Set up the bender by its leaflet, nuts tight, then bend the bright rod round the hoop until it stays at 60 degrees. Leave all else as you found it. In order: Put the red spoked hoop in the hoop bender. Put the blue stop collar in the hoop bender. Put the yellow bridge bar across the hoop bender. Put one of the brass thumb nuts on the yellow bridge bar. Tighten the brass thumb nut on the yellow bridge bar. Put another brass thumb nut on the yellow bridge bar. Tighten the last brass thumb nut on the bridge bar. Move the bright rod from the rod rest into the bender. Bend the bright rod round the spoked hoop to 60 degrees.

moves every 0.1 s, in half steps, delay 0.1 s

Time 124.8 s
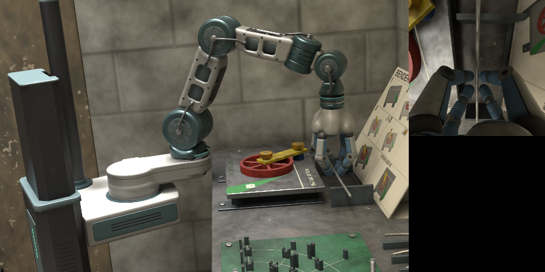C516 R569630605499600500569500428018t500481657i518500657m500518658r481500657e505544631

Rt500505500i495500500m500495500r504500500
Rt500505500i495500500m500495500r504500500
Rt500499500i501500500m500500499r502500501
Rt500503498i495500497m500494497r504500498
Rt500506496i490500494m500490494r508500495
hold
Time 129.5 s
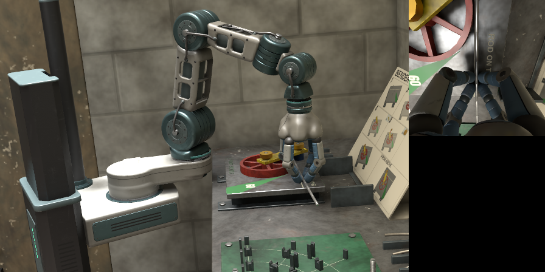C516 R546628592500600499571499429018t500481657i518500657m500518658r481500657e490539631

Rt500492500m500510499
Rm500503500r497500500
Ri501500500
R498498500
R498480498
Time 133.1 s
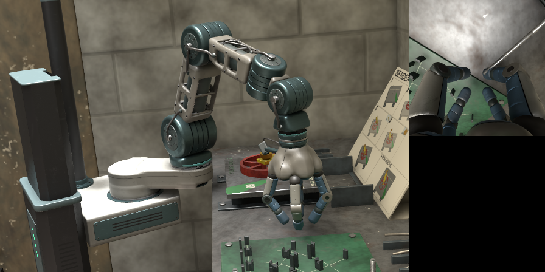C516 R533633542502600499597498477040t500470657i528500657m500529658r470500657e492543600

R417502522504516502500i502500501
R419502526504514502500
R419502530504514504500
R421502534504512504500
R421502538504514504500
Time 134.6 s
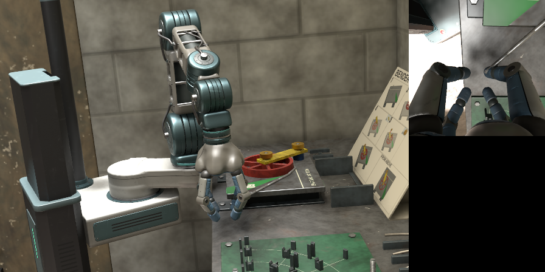C516 R495632560502600497567497426040t500470657i531500658m500529658r470500657e478537628

R444504576508510502500
R448506578508510502500i495500499
R450506581506512504500
R454506585508512504500i495500498e506506564
R458506587508510502500i494500498e510504562
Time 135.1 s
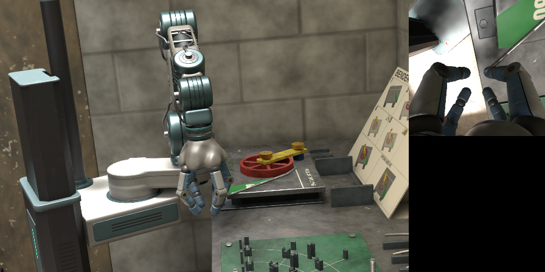C516 R486632570501600496549496413040t500470657i532500658m500529658r470500657e478539641

R464506585508508502500e506504558
R468506581508506502500i494500498e502504556
R474506577508502502500e501502546
R478506573508498502500
R482506567508496502500i493500498
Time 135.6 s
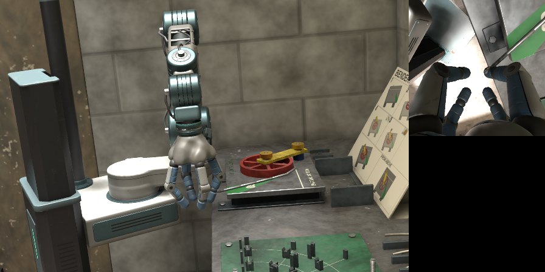C516 R481632579501600496534496406040t500470657i531500658m500529658r470500657e479539649

R486506560
R488506554510488500500
R491506548i492500497
R497506532508482502500
R503506518508478502500i491500497
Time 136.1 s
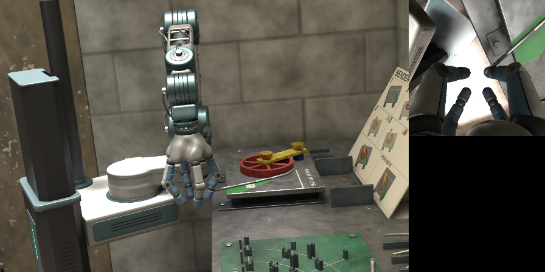C516 R480632582501600497529497404040t500470657i531500658m500529658r470500657e479539651

R510504500506476500500
R517504481506474500500
R523504471504472500500
R525502463502474500500
R521502463500482500500i496500499
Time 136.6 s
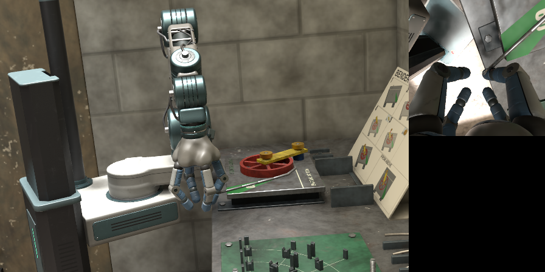C516 R485633574501600500542500409040t500470657i526500656m500529658r470500657e478537638

R517500470i498500499
R511500480i502500501
Ri505500502
Ri506500502
hold
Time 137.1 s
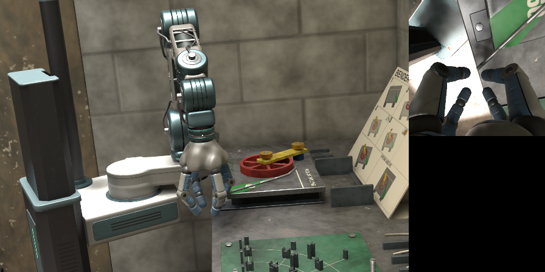C516 R488633569500600500547500412040t500470657i525500656m500529658r470500657e479537633

R500496500
R500478500
R502456498t500494500i507500500m500506499r494500500
R510430484t500485500i515500500m500515499r485500500
R519412467m500514500
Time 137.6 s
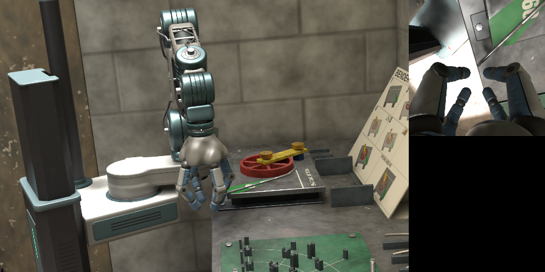C516 R488627568501600500548499412045t500468657i532500657m500532657r468500657e479537636

R527406453i510500500
R529410447
R525430455m500502500
R519452469
R510476484
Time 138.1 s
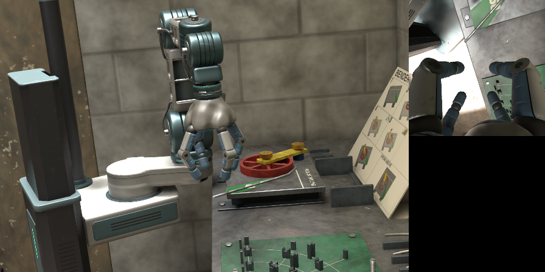C516 R495605557500600500547500412069t500455657i544500657m500544657r456500657e479537627

R504492494500498500500
hold
hold
hold
hold
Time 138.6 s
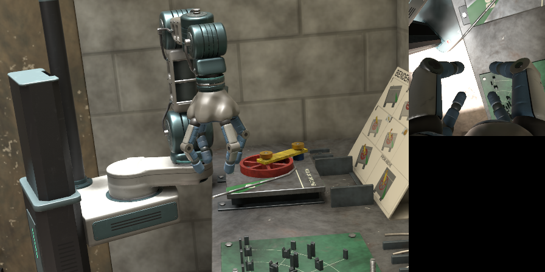C516 R495603556500600500548500412070t500455657i544500657m500544657r456500657e479537626

hold
hold
hold
hold
hold
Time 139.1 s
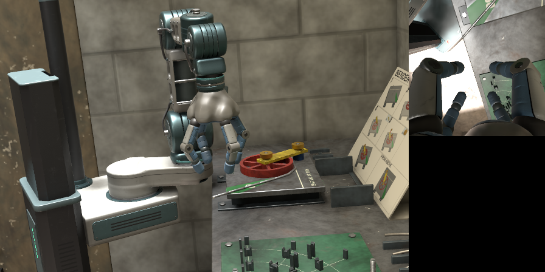C516 R495603556500600500548500412070t500455657i544500657m500544657r456500657e479537626

done
